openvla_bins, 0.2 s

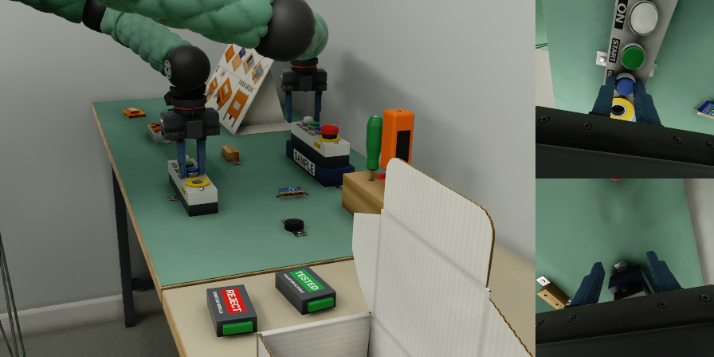R 91 -157 1663, 0 94 33, 100 -2 7, 60. L -155 -19 1331, 0 94 34, 95 -11 30, 26. Base. Camera 498, 0 -94 -34

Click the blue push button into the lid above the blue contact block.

128 128 128 128 128 128 138 128 128 128 128 128 128 94 128 128 128
